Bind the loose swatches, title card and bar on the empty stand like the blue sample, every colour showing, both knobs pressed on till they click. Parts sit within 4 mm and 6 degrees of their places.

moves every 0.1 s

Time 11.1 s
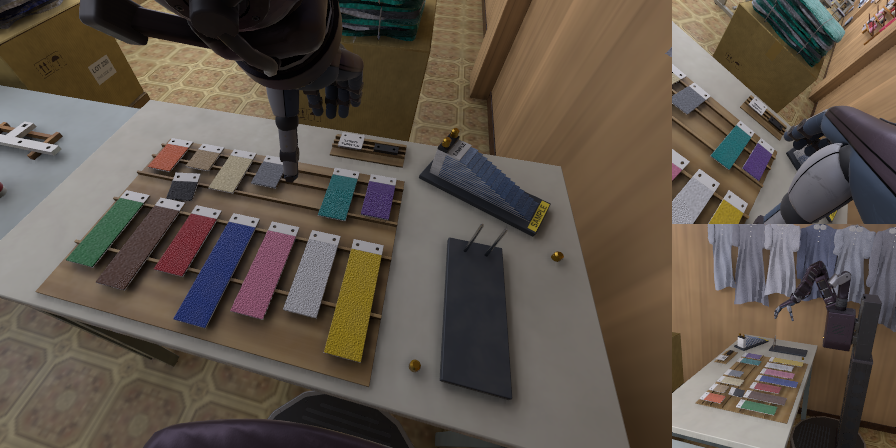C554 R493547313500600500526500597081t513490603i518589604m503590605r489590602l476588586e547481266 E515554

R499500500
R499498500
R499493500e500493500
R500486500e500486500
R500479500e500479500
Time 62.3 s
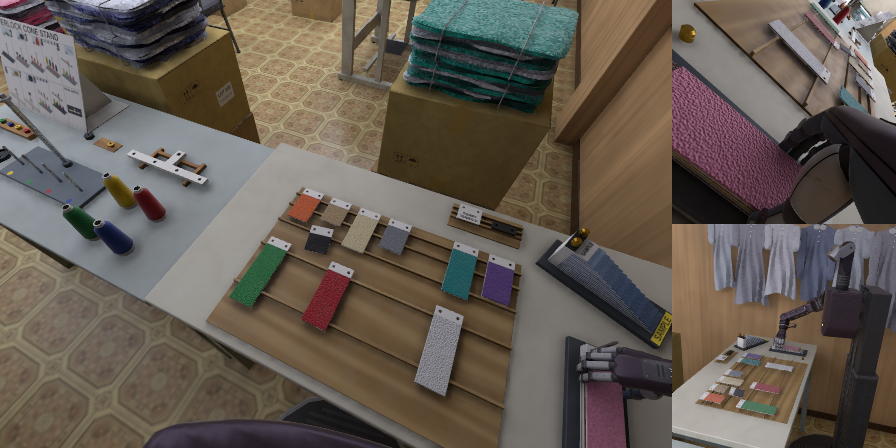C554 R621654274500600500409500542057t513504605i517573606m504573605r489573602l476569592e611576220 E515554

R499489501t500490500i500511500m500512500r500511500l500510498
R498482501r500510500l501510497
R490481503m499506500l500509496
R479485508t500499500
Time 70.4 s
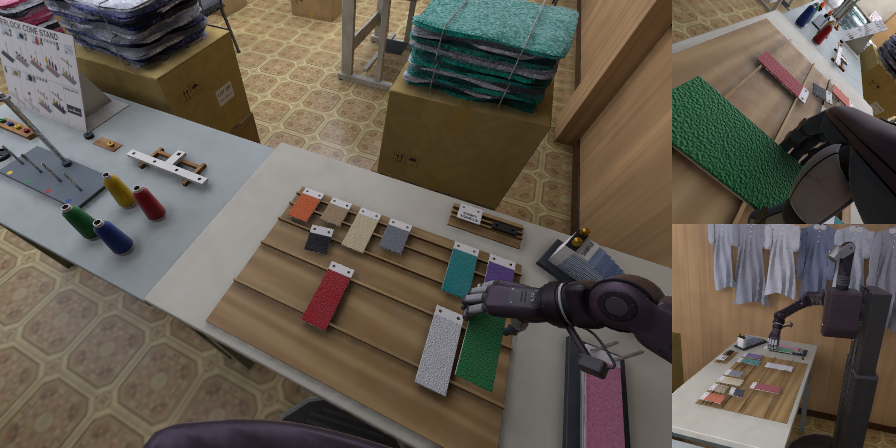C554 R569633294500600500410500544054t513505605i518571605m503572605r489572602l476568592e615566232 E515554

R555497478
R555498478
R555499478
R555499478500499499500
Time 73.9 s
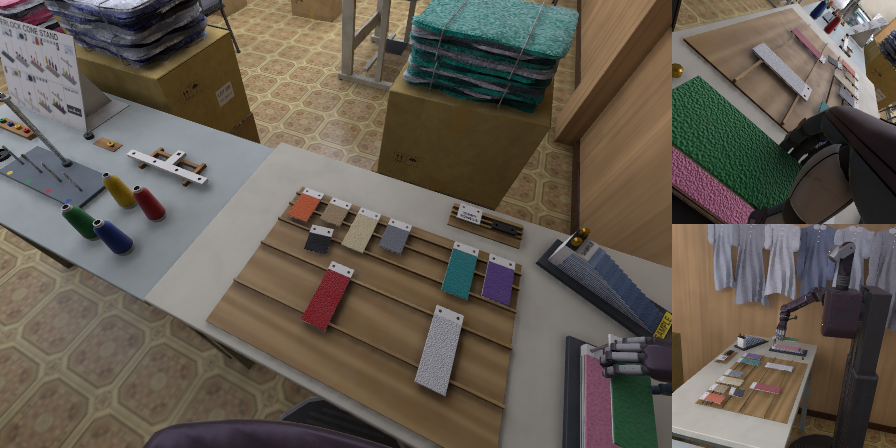C554 R621638274500600499409500542054t513505605i518571605m503572605r489572602l476568592e615559219 E515554

R499510500
R499515500e500506508
R500518501
R499519501
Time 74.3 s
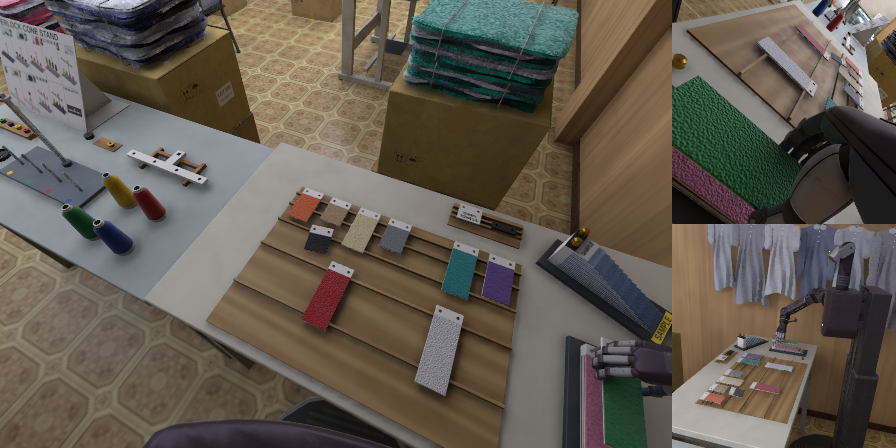C554 R621644274499600499409500542054t513505605i518571605m503572605r489572602l476568592e615561222 E515554

R499520500
R499519500
R499515500
R499511500
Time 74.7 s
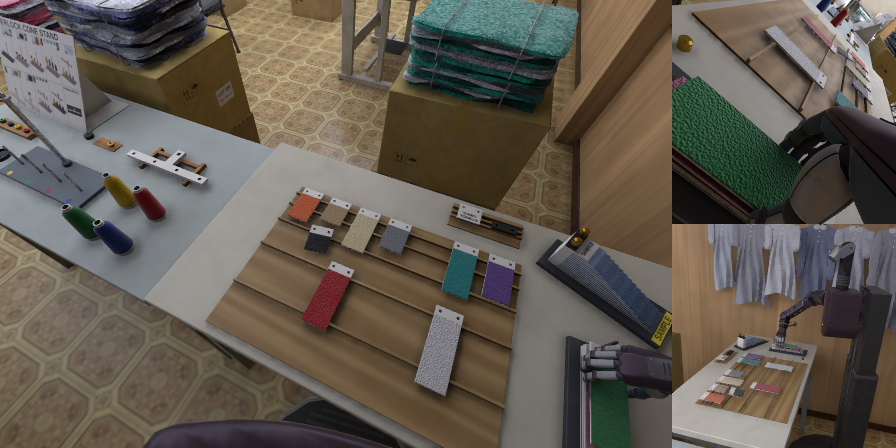C554 R621651273499600499409500542054t513505605i518571605m503572605r489572602l476568592e615566225 E515554

R499506500
hold
R499500500
hold
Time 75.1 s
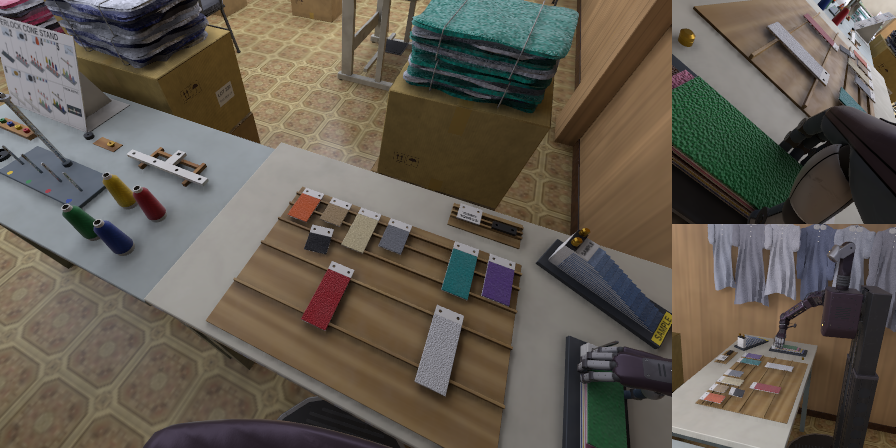C554 R621653274500600499409500542054t513505605i518571605m503572605r489572602l476568592e615567225 E515554

hold
Rt500507500i500497500m500498500r501499500
R499499500t499500500i500499500m500499500r500499500
R499498500t500498500i500502500m500502500r500502500l500502500
R499496500t500496500i500504500m500505500r500505500l500505500
R498491501t500490500i500512500m500512500r500512500l500512498
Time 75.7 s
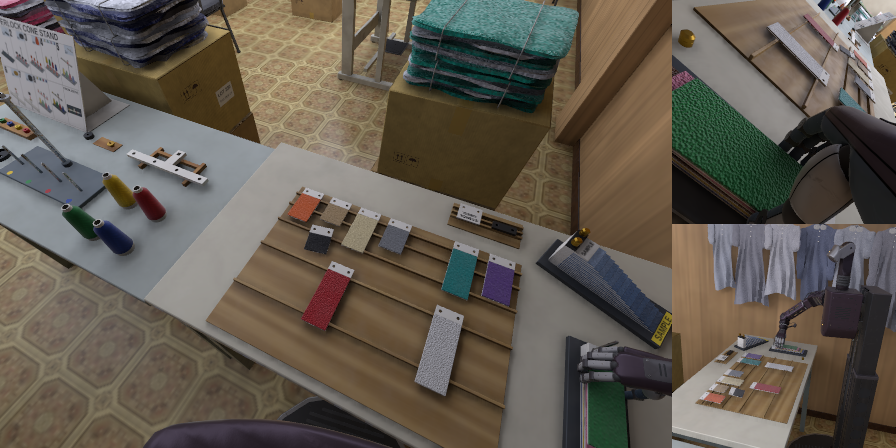C554 R621652273500600499409500541059t513503605i518573605m503574605r489574603l476570592e615566225 E515554

R494486502m500511500r500511500l500512497
R481485506t500495500l501508497
R467486510m500502500l500505498
R453489514
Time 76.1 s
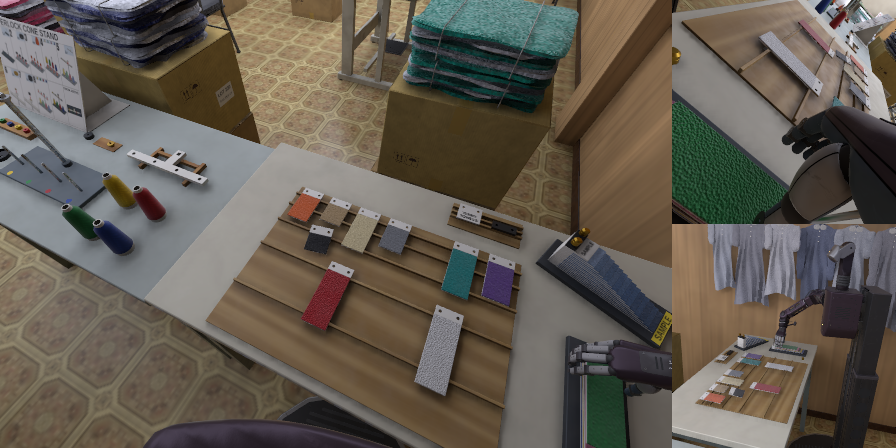C554 R614647276500600499409500541078t513494605i518584605m503584605r489584603l477581589e615562222 E515554

R446492516500501500500
R442496518
R442498518
R442500518
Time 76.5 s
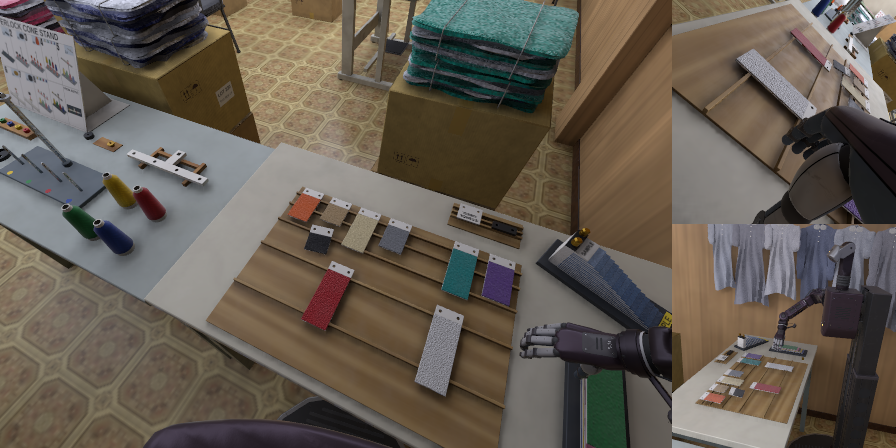C554 R593645282500600499409501542077t513495605i518584605m503584605r489584603l476584588e615562222 E515554

R442502518501501501500
R443504518e498512522
R443506517e496516526
R444509517
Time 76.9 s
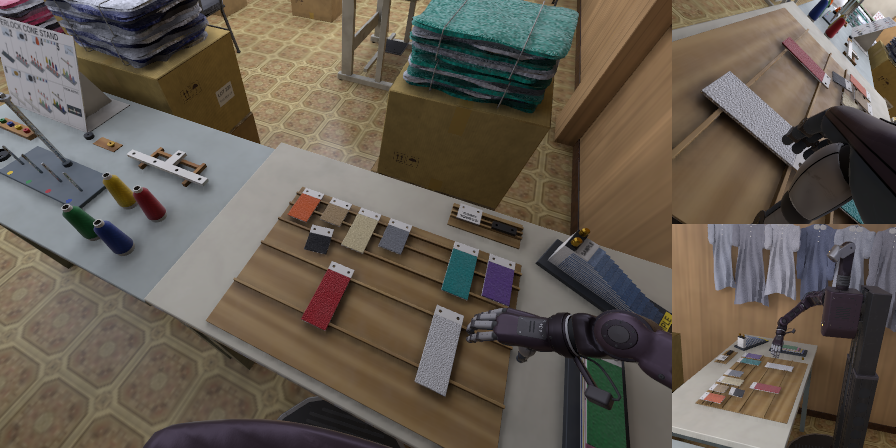C554 R571647289500600500410500543077t513495605i518584605m503584605r489584603l476584588e614568231 E515554

R447513516500501500500
R459516513
R473516508
R487511503
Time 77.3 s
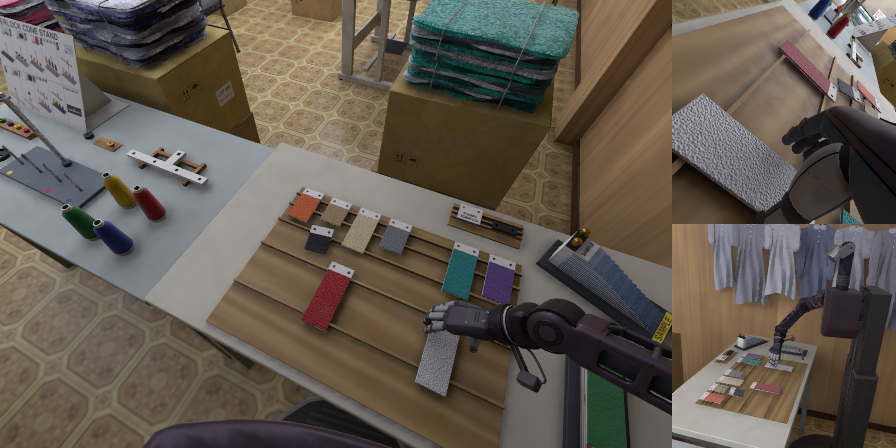C554 R554653294500600500410500544077t513495605i518584605m503584605r489584603l476584588e611577240 E515554

R495505500
hold
hold
R499499500
R499503500t500511500i500488500m500488500r500489500l501491504
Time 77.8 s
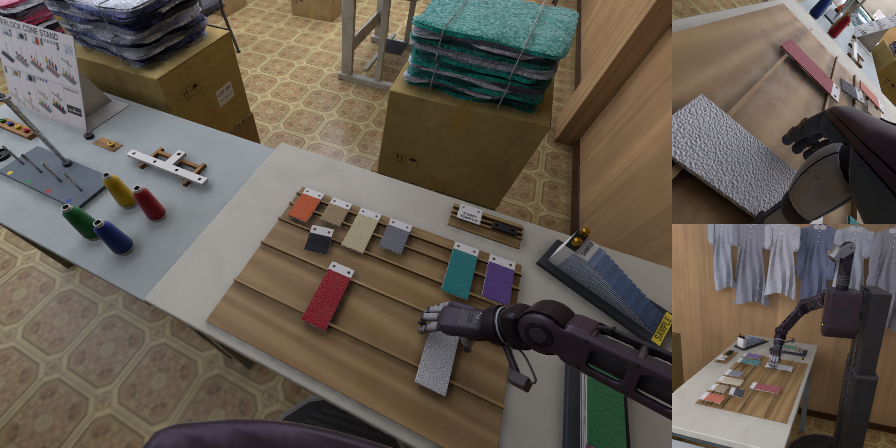C554 R553654294500600500410500544077t513495605i518584605m503584605r489584603l476584588e610578241 E515554

R499509500l501490504
R499511500i500489500m500489500r500489499l501491503
R499507500t500502499i500497500r500496500
Rt500499500i500499500m501500500r500495500l500496500
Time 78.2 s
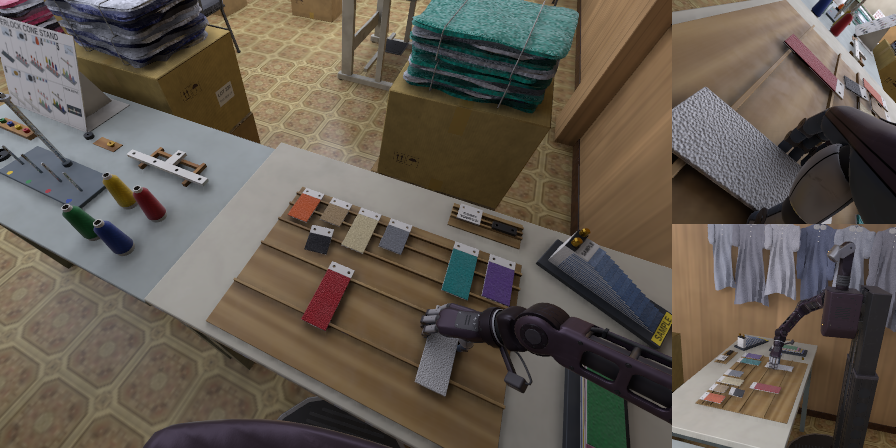C554 R553657294500600500410500544056t513504605i518572606m503572606r489573602l477573592e609579241 E515554

Rt500505501i500498500m500500499r500499500
Rt500511501i500495500m500499500
Rt500511500m500497500r500498500
Ri500495500l500499500
Ri500494500
Rt500510500m500496500l500498500
Rm500496499
hold
R499499500
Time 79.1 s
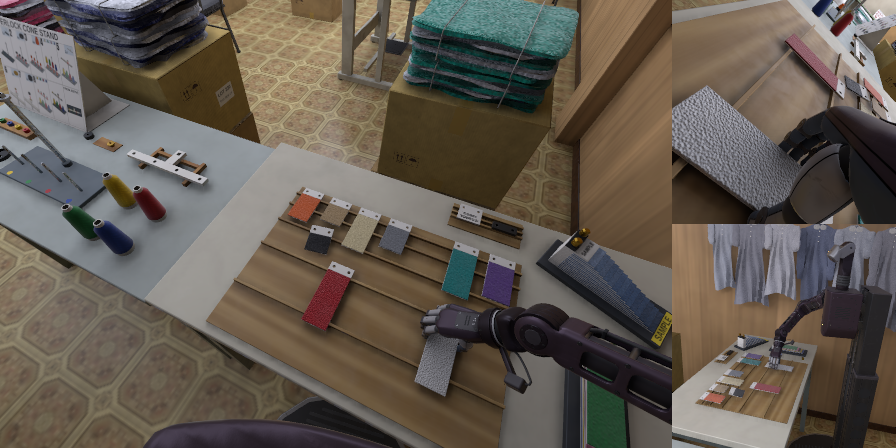C554 R553657294500600500410500544054t513505605i518571606m503571605r489572602l477568592e609579241 E515554

R501490499
R505479498
R516468495
R529464492
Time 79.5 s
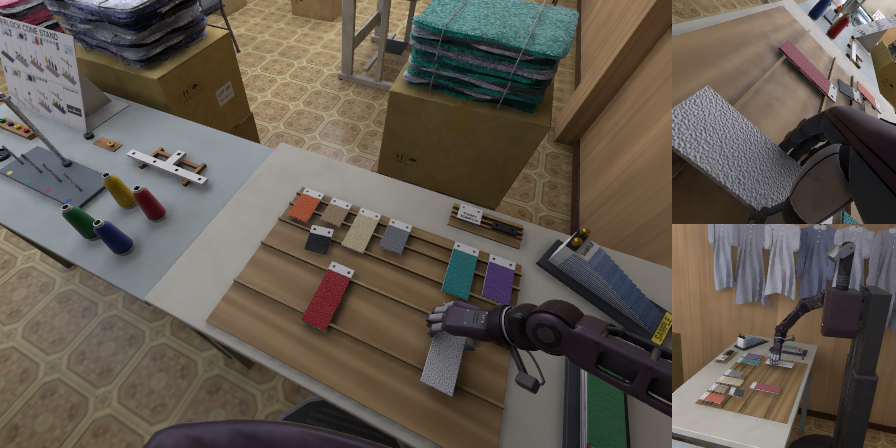C554 R556650293500600500410500544054t513505605i518571606m503571605r489571602l477568592e612575238 E515554

R540466488
R545472486
R548478485
R550482485
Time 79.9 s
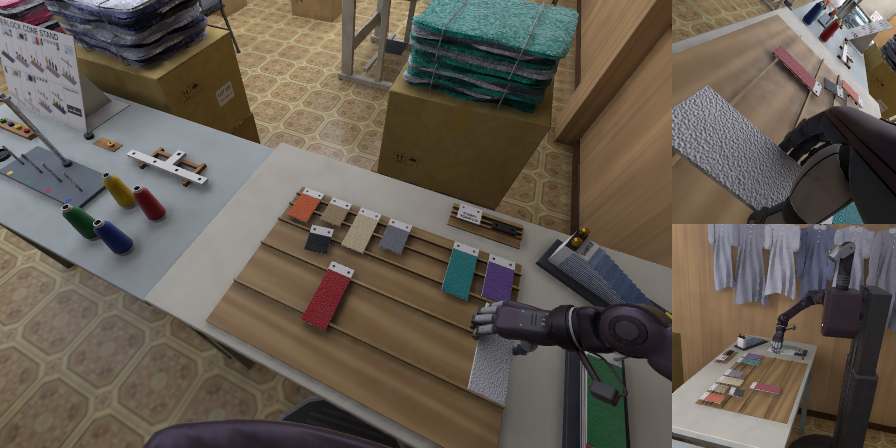C554 R573639288500600500410500544054t513505605i518571606m503571605r489571602l477568592e615563226 E515554

R552485485
R553488484
R553491484
R553493484500499500500
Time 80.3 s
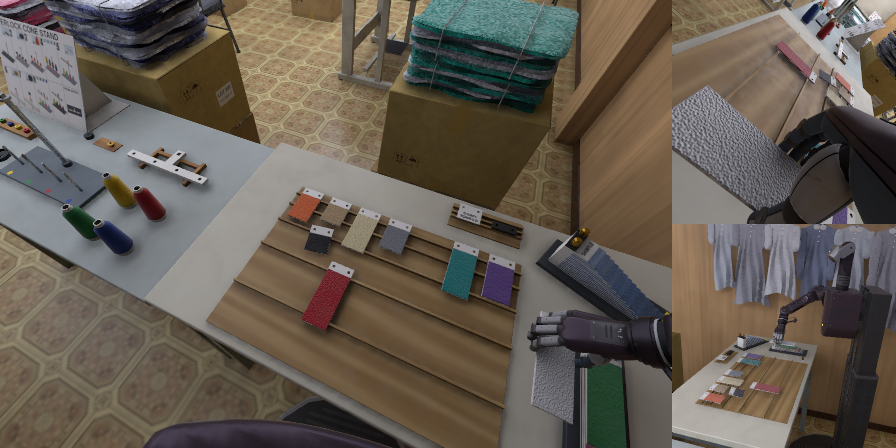C554 R594634282499600500410499544054t513505605i518571606m503571605r489571602l477568592e616556218 E515554

R553495484
R550498485
R540503488499500499500
R527506492
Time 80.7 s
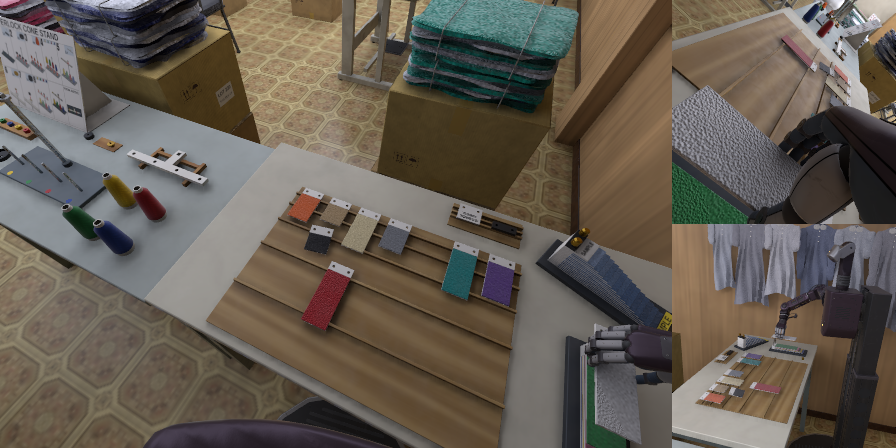C554 R614633276499600500410499543054t513505605i518571606m503571605r489571602l477568592e615555217 E515554

R513505496
R504502499
hold
hold
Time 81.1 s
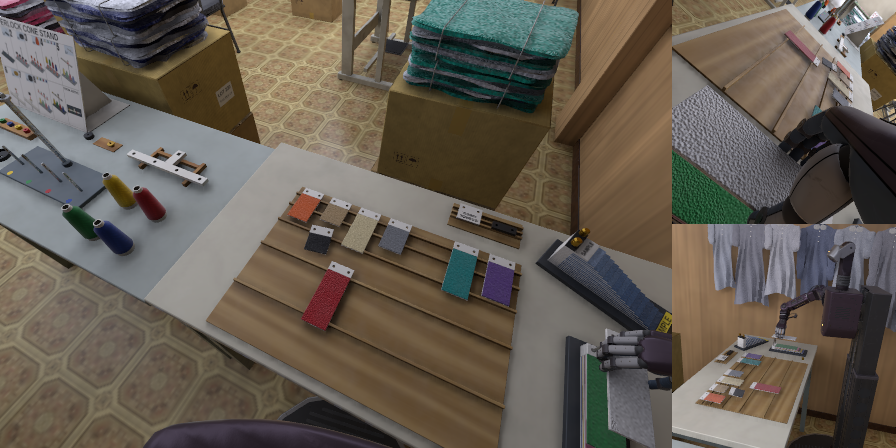C554 R618634275500600500410500543054t513505605i518571606m503571605r489571602l477568592e616556217 E515554

R502499499
R504499498500500499500
R506500497
R505501497500499499500
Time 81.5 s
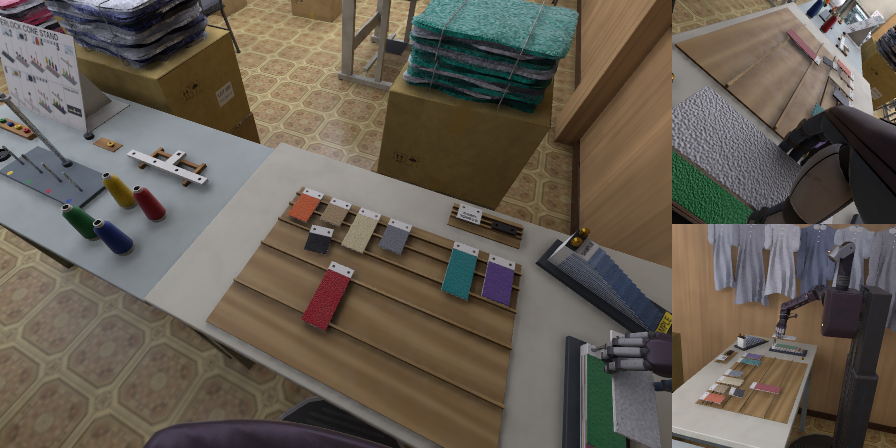C554 R620634274500600500410501543054t513505605i518571606m503571605r489571602l477568592e616556217 E515554

R504502497
R502503498
R500504500
R499505500
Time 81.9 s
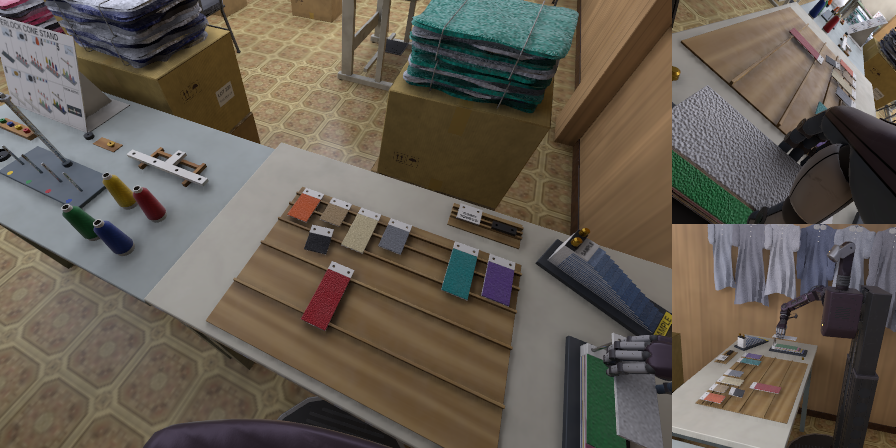C554 R621636274501600500409501542054t513505605i518571606m503571605r489571602l477568592e616556218 E515554

R499505500
R499505500
hold
R499501500
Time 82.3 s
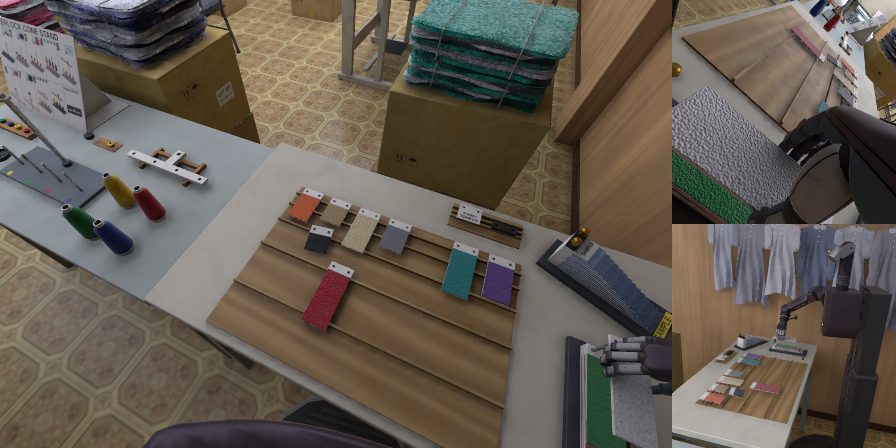C554 R621638274501600500409501542054t513505605i518571606m503571605r489571602l477568592e616557219 E515554

hold
hold
R499503501
R499508501
R499514501
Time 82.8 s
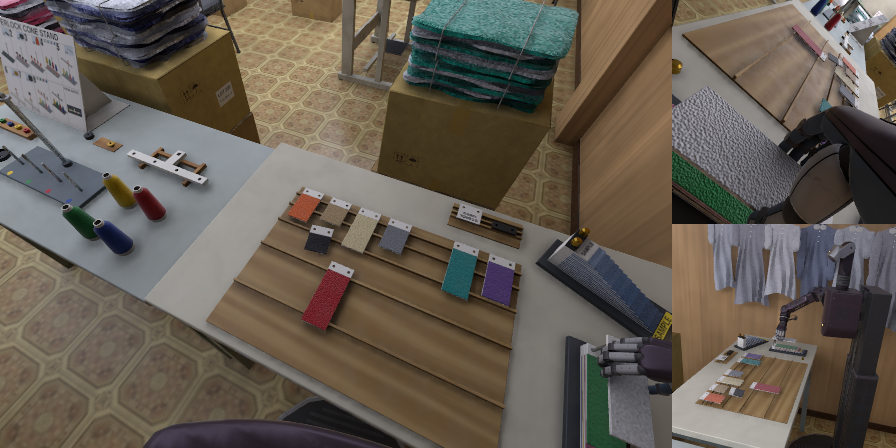C554 R621640274501600500409501542054t513505605i518571606m503571605r489571602l477568592e616558219 E515554

R499519500
R499522500e499511510
R499523500e499512512
R499519501e499510511
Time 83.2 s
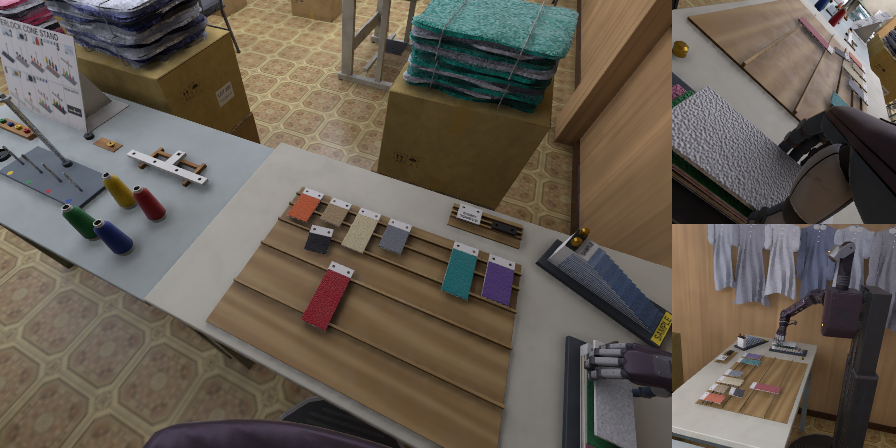C554 R621649274500600500409501542054t513505605i518571606m503571605r489571602l477568592e615563223 E515554

R499515500
R499508500
hold
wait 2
Rt500506500i500497500m500499500r500499500
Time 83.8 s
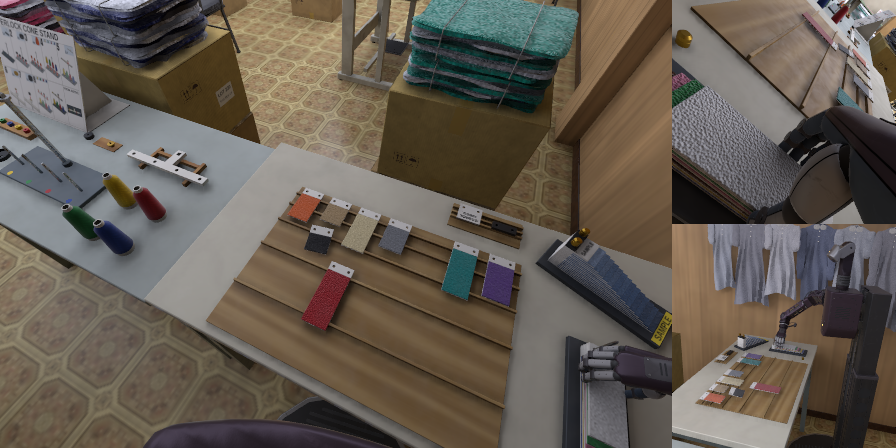C554 R621651274501600500409501542054t513505605i518571606m503571605r489571602l477568592e615565225 E515554

R499499500t500499500i500500501m500499500r500500501
R499498500t500498500i500502500m500502500r500502500l500502500
R499496501t500496500i500504500m500504500r500504500l500504500
R498491501t500490500i500511500m500513500r500513499l500510498
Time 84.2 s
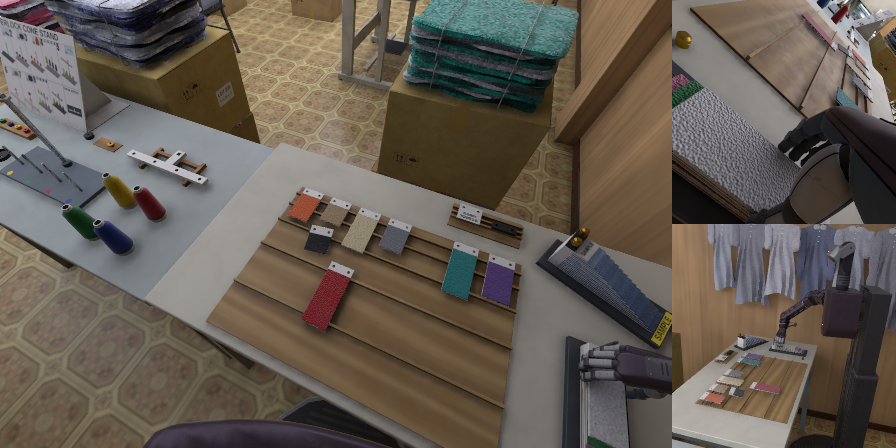C554 R621651274501600500409501542061t513501605i518574606m503574605r489574603l477571592e615565225 E515554

R494486502i500511499m500511500l500511497
R481484507t500496500i500507499l500509497
R465485513
R452488518
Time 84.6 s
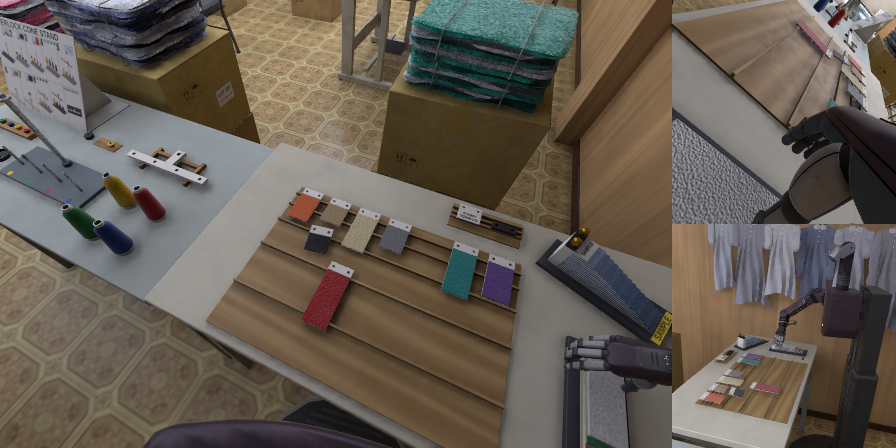C554 R612645277501600500409501542077t513495605i518584605m503584605r489585602l477582589e615561222 E515554

R445490521l500501500
R443493522
R442495522l500502499
R443497522501501501500
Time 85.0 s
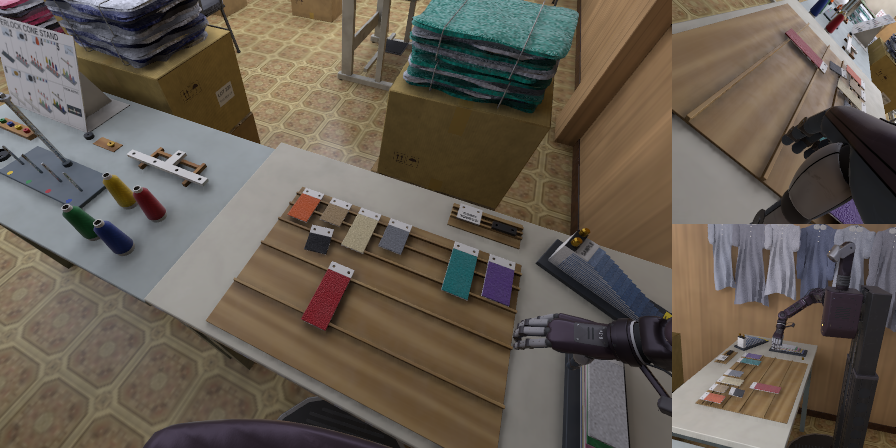C554 R590643286501600500409501542076t513495605i518584605m503584605r489585602l477583589e616561223 E515554

R442498522
R442498521e498511524
R442499521t499499499
R442500522
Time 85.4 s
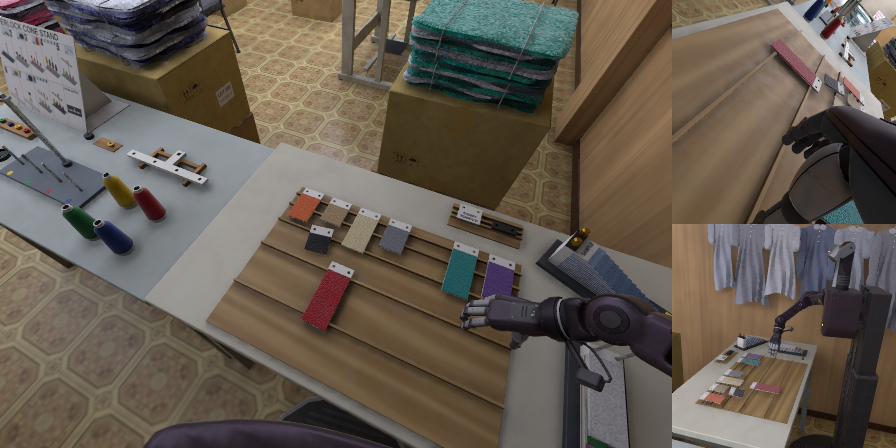C554 R567642294501600500410501543076t513495605i518584605m503584605r489585602l477582589e615566233 E515554

R442501522
R442501522
R442502521
R442502521
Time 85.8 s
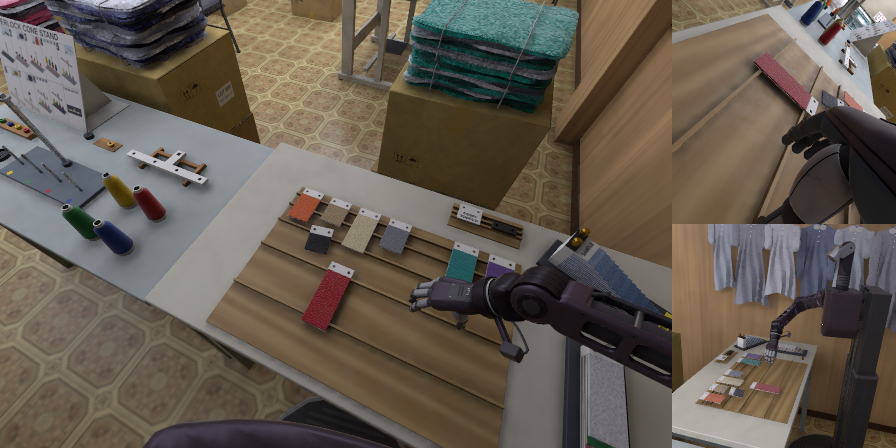C554 R545643303501600500410501543077t512494604i518584605m503584605r489585602l477582589e610575248 E515554

R442503521e475522542
R442504522
R443505522
R443507521500501500500
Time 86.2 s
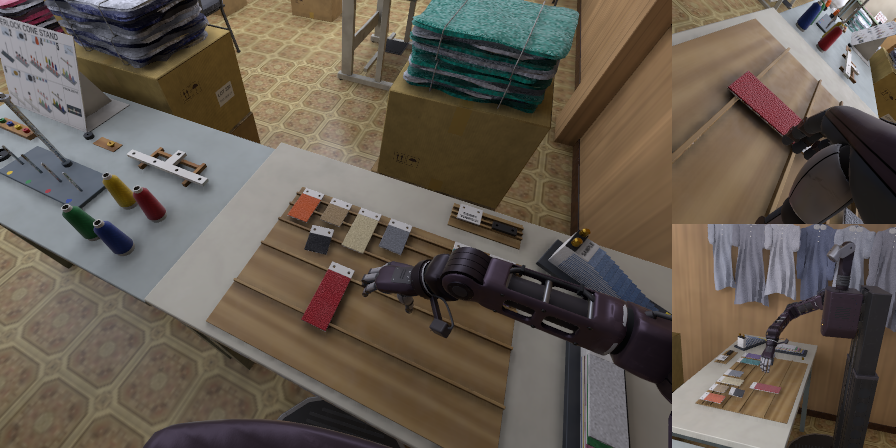C554 R522645311501600500410501543077t512494604i518584605m503584605r489585602l477582589e598584264 E515554

R443509521
R445511520
R448514519
R459517515
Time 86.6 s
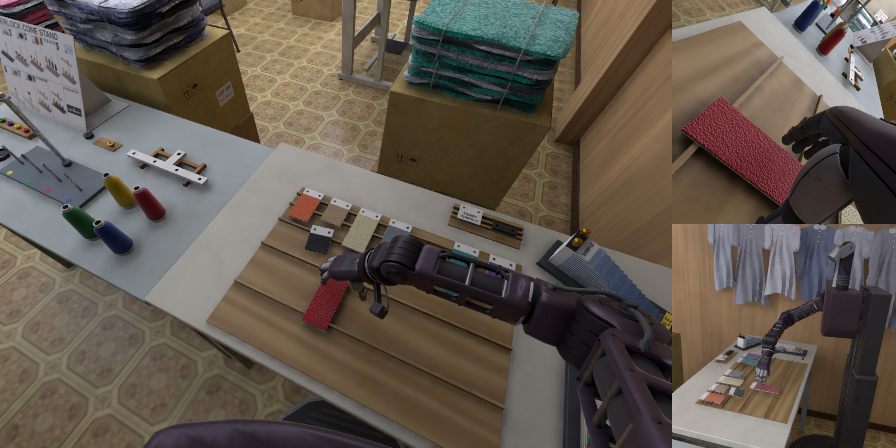C554 R501650319501600499410501544077t512494604i518584605m503584605r489585602l477582589e581593277 E515554

R473518509
R487512504
hold
hold
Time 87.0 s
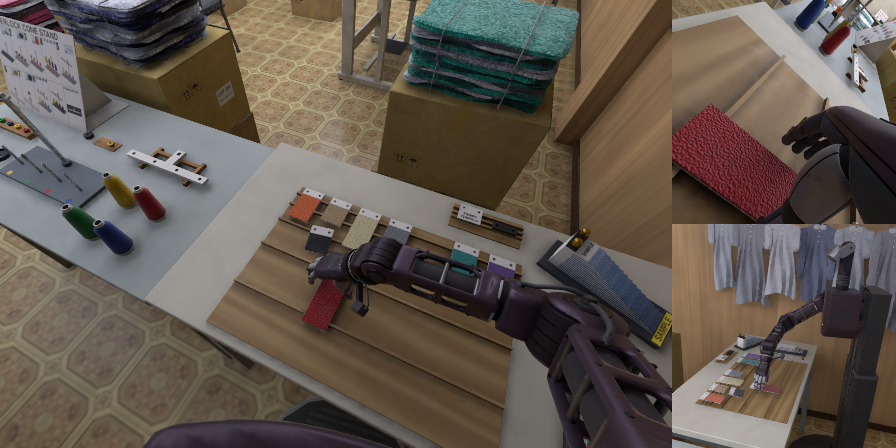C554 R496654321501600500410501544077t512494604i518584605m503584605r489585602l477582589e573596279 E515554

hold
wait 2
R500501499
hold
hold
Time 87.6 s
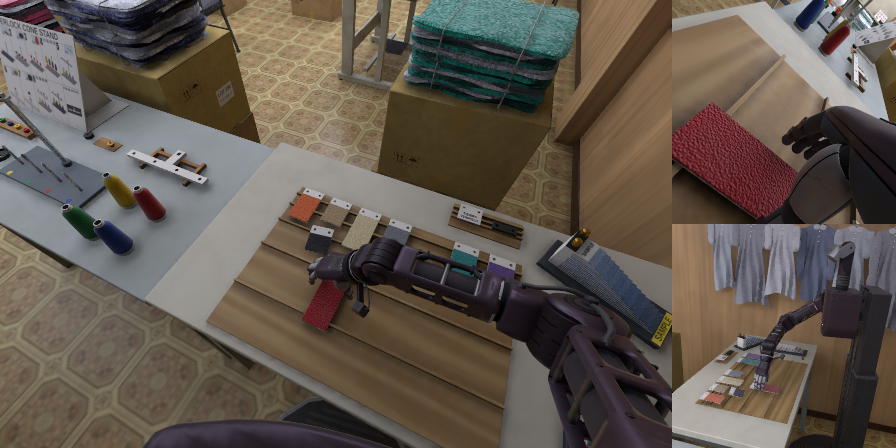C554 R496654321500600500410500544077t512494604i518584605m503584605r489585602l477582589e574596279 E515554

hold
R499506499t500514500i500488500m500488500r501487500l500495502
R499512499
R499510499t500509500i500492500m500493500r500493500
R499504499500500501500t501506500i500498500m500498500r500496500l499496501
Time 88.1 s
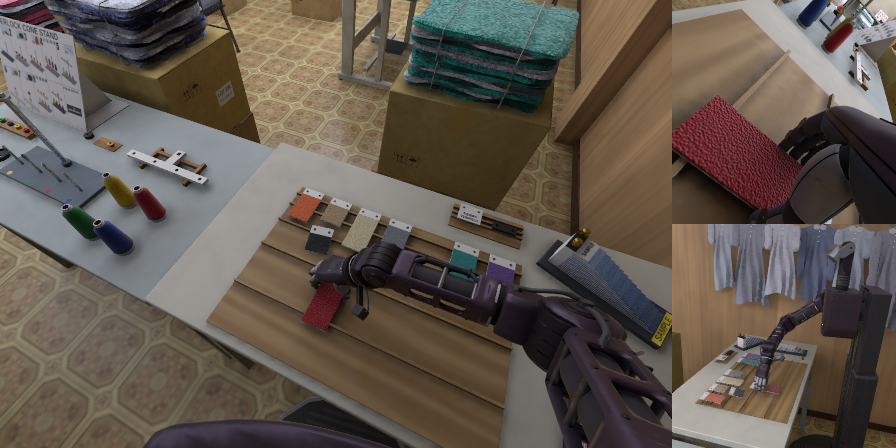C554 R496657321500600500410500544056t512505604i518573605m503574605r490574602l478575592e573597278 E515554

Rt501510500i500497500m500498500r500499500l499496500
R499501500t501513500i500495500m500497500r500498500l499497500
Ri500494500l500500499
Rt500513500i500493500m500495500l499500498
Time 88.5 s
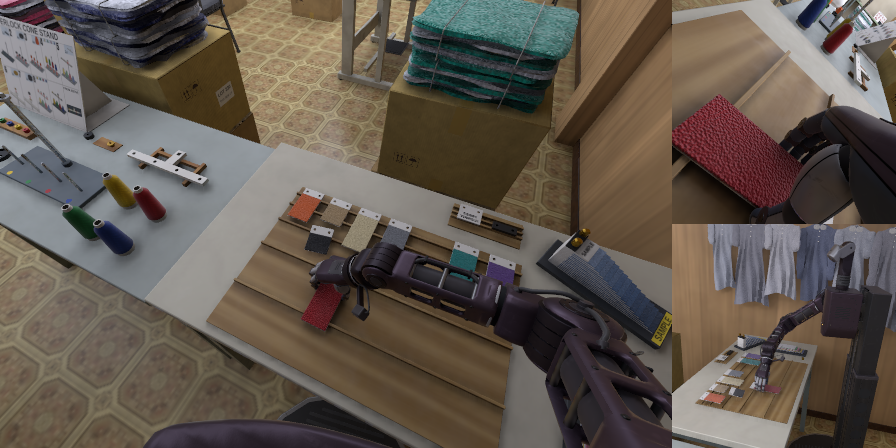C554 R496657321500600500410500544054t513507604i518573605m503574605r490574602l478568593e573597278 E515554

hold
hold
R503490499t500513499r500498500
R508480496
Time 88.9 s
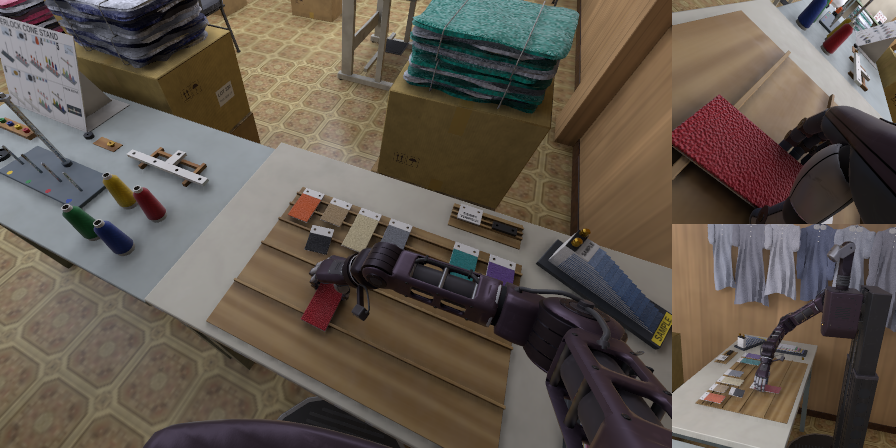C554 R497656320500600500410500544054t512507605i518573605m503573605r489574602l476569591e574597278 E515554

R522472491e528482496
R536471485
R546474482
R550478481
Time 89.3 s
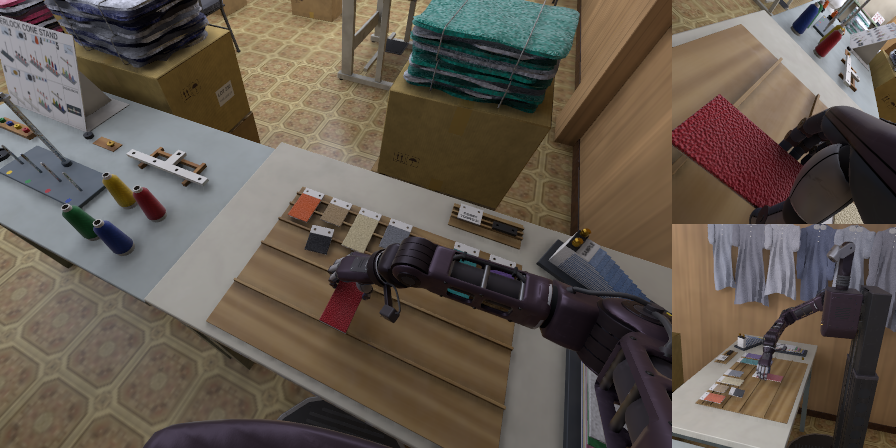C554 R509645316500600500410500544054t512507605i518573605m503573605r489574602l476569591e587589274 E515554

R551483480
R551485479
R552488479
R553489479
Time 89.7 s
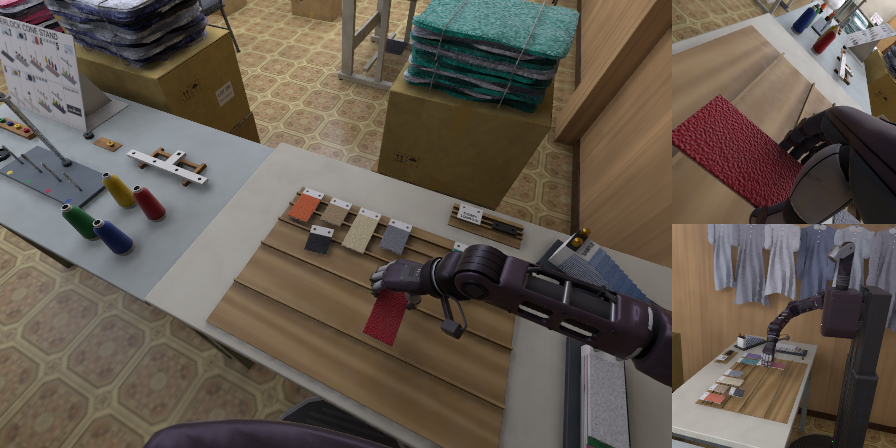C554 R530639308500600500410499544054t512507605i518573605m503573605r489574602l476569591e603580260 E515554

R553491479
R553491479
R553492479
R553493480
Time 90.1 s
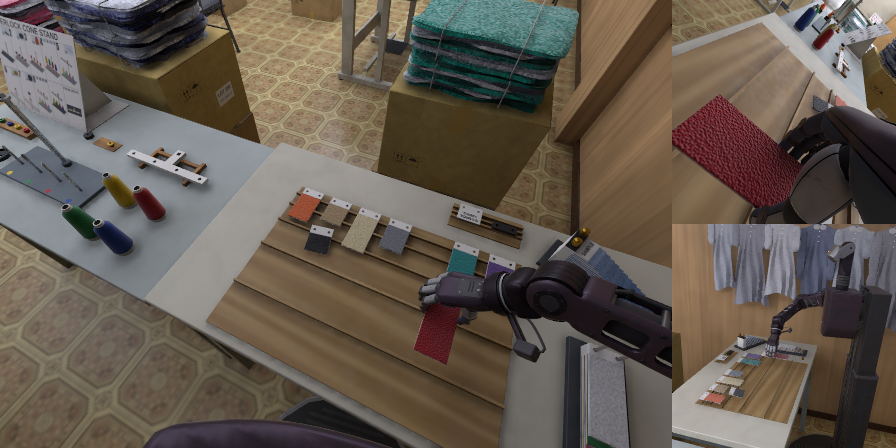C554 R551636300499600500410499544054t512507605i518573605m503573605r489574602l476569591e612570243 E515554

R553494480
R553495479
R554495479
R553496479
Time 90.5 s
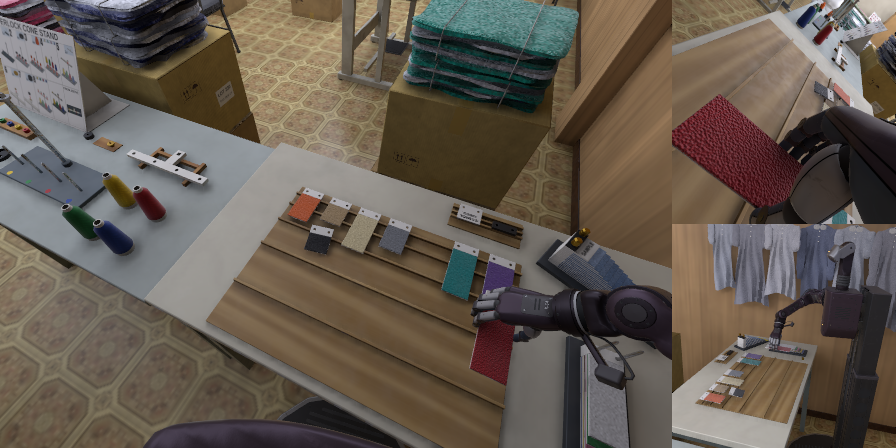C554 R573634292499600500410499544054t512507605i518573605m503573605r489574602l476569591e616562228 E515554

R553496480500499500500
R553497480
R553498480
R554499479
